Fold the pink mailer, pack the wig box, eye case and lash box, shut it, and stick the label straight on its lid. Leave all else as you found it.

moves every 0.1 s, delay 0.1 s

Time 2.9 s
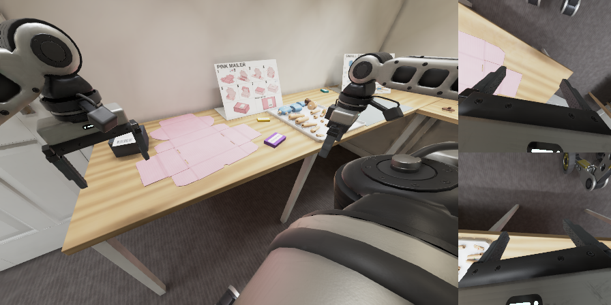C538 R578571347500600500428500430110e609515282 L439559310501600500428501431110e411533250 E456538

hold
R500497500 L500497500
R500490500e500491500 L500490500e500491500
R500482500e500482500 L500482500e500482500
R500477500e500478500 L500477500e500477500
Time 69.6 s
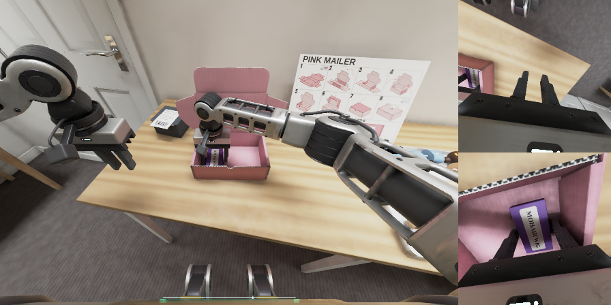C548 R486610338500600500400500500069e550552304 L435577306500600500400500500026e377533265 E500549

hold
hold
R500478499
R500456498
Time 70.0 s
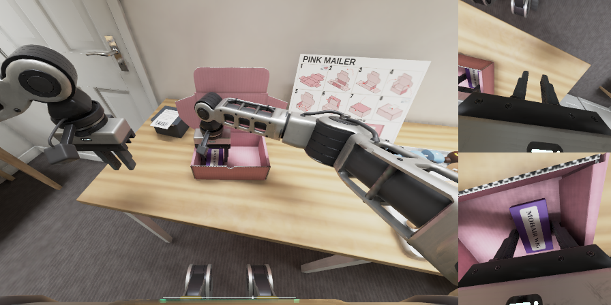C548 R486609338500600499400500500069e550552304 L435577306500600500400500500026e377533265 E500549

R500448496
R501450494
R506454491e508476505
R513461487e515479504
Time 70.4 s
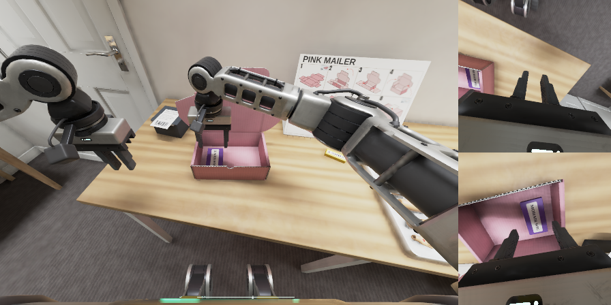C548 R487587336500600500400500500069e552544307 L435577306500600500400500500026e377533265 E500549

R528477484e533484501
R541492483e546493497
R548499482e549497493
R548500482e550493489
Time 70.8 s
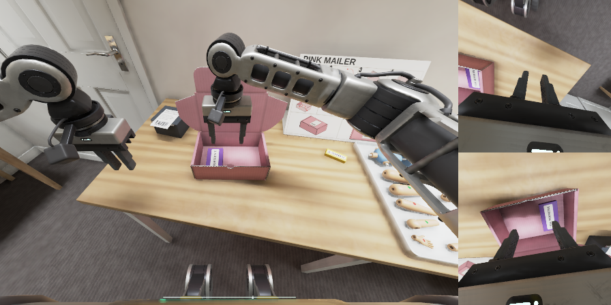C548 R500578329500600500400500500069e565536307 L435577306500600500400500500026e376533265 E500549

R548500482e550493485
R549500482e548498481
R549500482e547499477
R548500482e544499474
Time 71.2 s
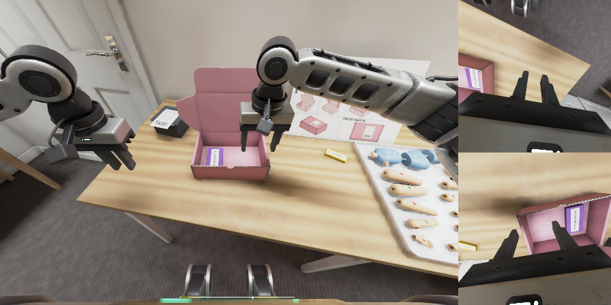C548 R522578321500600500400500500069e587535301 L435577306500600500400500500026e376533265 E500549

R548499482e542502470
R548499482e539500467
R548500482
R548500482
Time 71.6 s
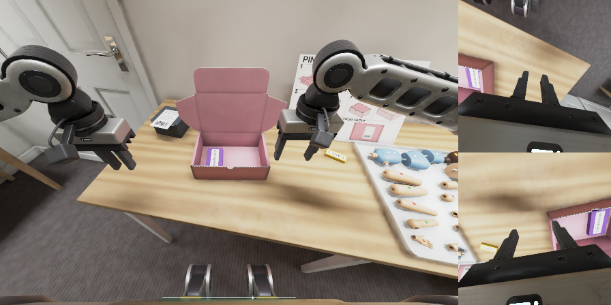C548 R543577314500600500400500500069e606535288 L435577306500600500400500500026e376533265 E500549

R548499482
R544499484
R527500490
R509500497
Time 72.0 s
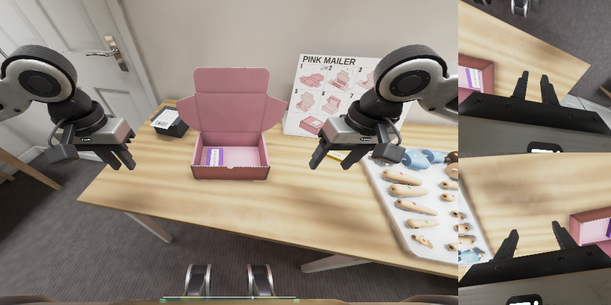C548 R562577306499600500400499500069e621533268 L435577306500600500400500500026e376533265 E500549

R500500500500499499500
hold
R500500500 E498500
E482498
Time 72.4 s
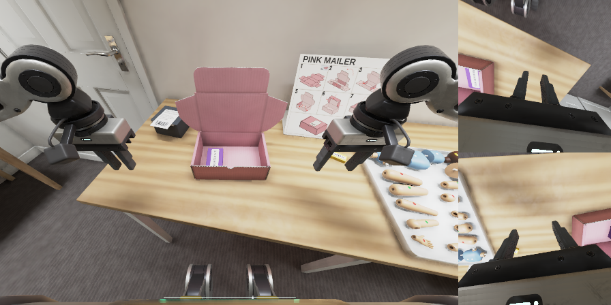C548 R563577306500600500400500499069e622533266 L435577306500600500400500500026e376533265 E500549

E453494
E418490
E390486
E376485
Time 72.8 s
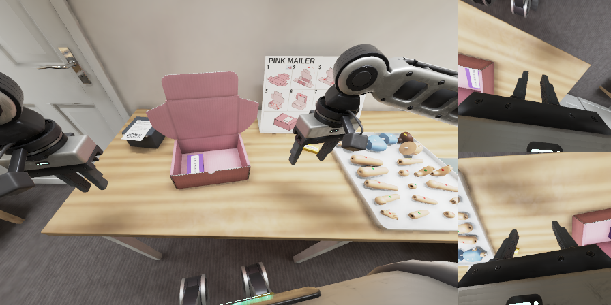C547 R545577318500600500403500477069e611533292 L420577289500600500403500477026e372533237 E487547

E379485
E399487
E433491
hold
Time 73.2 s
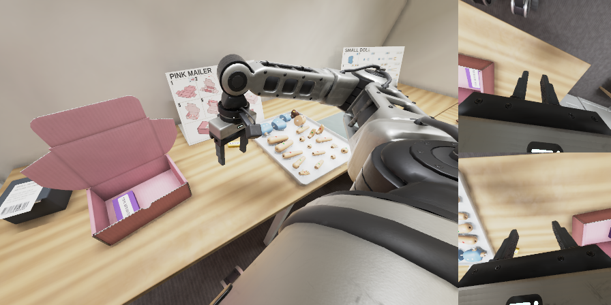C543 R497578328500600500425500433069e568535337 L402579244500600500425500434026e385535174 E459544

hold
hold
hold
hold
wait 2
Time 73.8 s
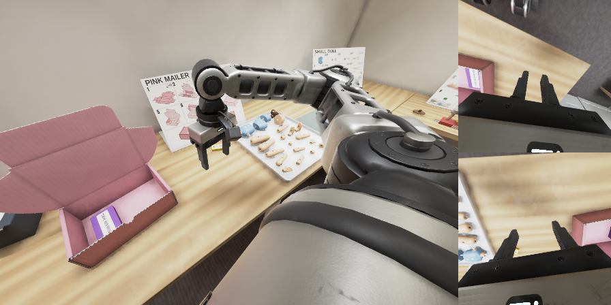C543 R490579327500600500431500428069e559535342 L401579236500600500431500428026e389535165 E454543

E510501
E531502
E561503
E593503
E621504
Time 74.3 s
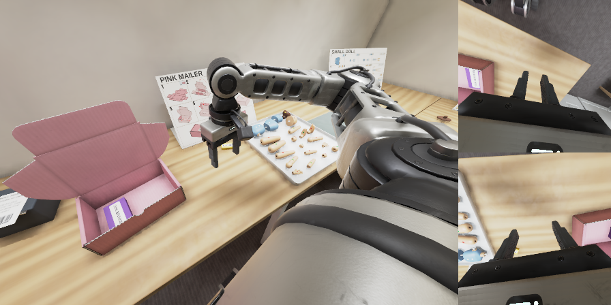C543 R501579328500600500423500436069e571535335 L402579247500600500423500436026e383535178 E460543

E641505
E651505
E652505
E642505
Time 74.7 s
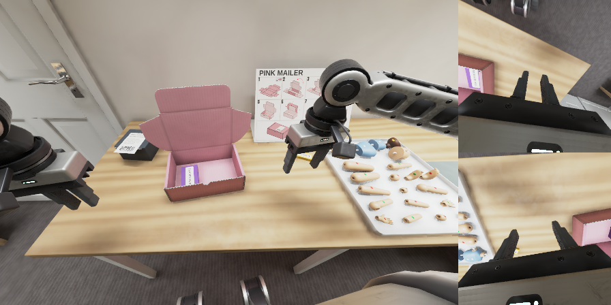C544 R553578312500600500401500487069e617534280 L427578296500600500401500488026e373534249 E493544

E623505
E596504
E562502
hold
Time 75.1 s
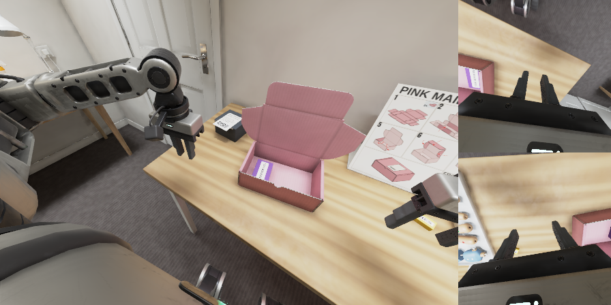C545 R589578271500600500410500543069e625534209 L474578325500600500410500543026e403534314 E526546

hold
hold
hold
hold
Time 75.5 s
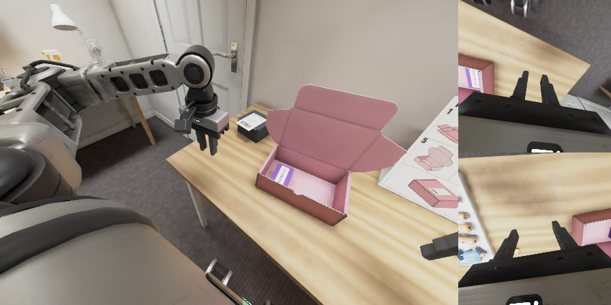C546 R593578260500600500415500552069e622534195 L485578328500600500415500553026e413534324 E532546

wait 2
B500500498
B499500494
B498500488
B498500482
